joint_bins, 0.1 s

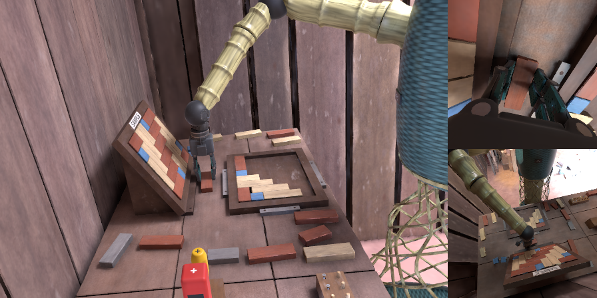R joints 107 21 41 91 -69 -49 -52, 790 -105 31, 0 0 -100, -96 -28 0, 39. Torso joints 660. Base. Camera 408 970 642, 25 -87 -42, -97 -23 -10

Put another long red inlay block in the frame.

129 128 128 128 128 128 128 0 128 128 128 128
